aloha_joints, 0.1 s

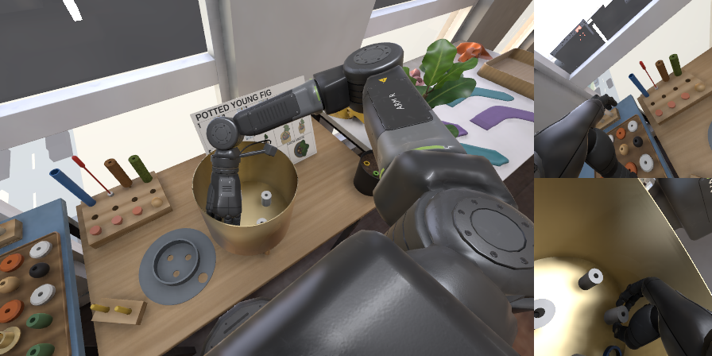R joints 90 44 -111 106 125 -65 -110, 326 -125 154, 8 17 -98, -89 46 1, 24, tips 14 28 123, 24 67 125, 6 66 124, -10 43 56, -22 41 51. L joints 114 64 -117 121 62 -60 65, 463 267 276, -1 0 -100, -100 1 1, 96, tips 15 29 112, 21 -124 111, 4 -126 111, -13 -128 107, -30 -123 86. Torso joints 313. Base. Head -36 52. Camera 66 -43 675, 48 -36 -80, -59 -81 2
[1.998, 1.120, -2.044, 2.106, 1.085, -1.054, 1.131, 1.00, 0.015, 0.029, 0.112, 0.021, -0.124, 0.111, 0.004, -0.126, 0.111, -0.013, -0.128, 0.107, -0.030, -0.123, 0.086, 1.570, 0.766, -1.942, 1.845, 2.180, -1.127, -1.922, 0.25, 0.014, 0.028, 0.123, 0.024, 0.067, 0.125, 0.006, 0.066, 0.124, -0.010, 0.043, 0.056, -0.022, 0.041, 0.051, 0.313, 0.000, 0.000, 0.000, -0.629, 0.904]

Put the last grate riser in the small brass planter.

[1.885, 1.003, -2.060, 2.194, 0.897, -1.086, 1.398, 1.00, 0.015, 0.034, 0.109, 0.021, -0.127, 0.110, 0.004, -0.127, 0.111, -0.013, -0.128, 0.107, -0.030, -0.123, 0.086, 1.626, 0.818, -1.927, 1.896, 2.206, -1.118, -1.834, 0.35, 0.015, 0.022, 0.123, 0.025, 0.072, 0.125, 0.006, 0.071, 0.124, -0.010, 0.042, 0.058, -0.021, 0.038, 0.054, 0.315, 0.000, 0.000, 0.000, -0.627, 0.903]
